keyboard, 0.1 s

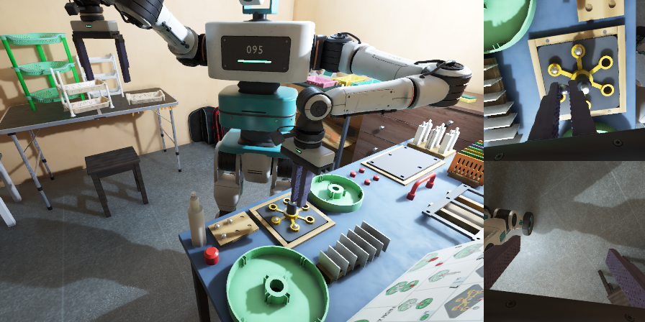R -446 176 856, 0 100 0, -98 0 21, 128. L 150 419 516, -1 100 -1, -52 0 85, 14. Base. Camera 517, 0 50 86, 100 0 0

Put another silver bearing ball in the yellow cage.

L> d13 f8 w2 x6
